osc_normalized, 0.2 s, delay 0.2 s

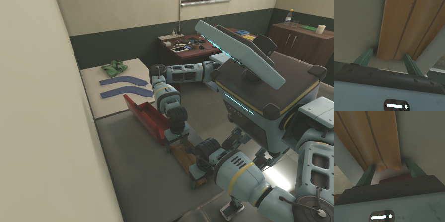R 429 -85 13, -2 -1 -100, 100 3 -2, 85. L 428 126 13, -1 0 -100, -100 -2 1, 84. Base. Camera 730 409 719, -35 -69 -64, -89 46 -1

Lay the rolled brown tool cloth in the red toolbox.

[0.011, -0.005, -0.001, -0.003, -0.009, 0.000, -0.01, 0.013, 0.003, 0.000, -0.003, -0.008, 0.000, 0.50, 0.000, 0.000, 0.000]
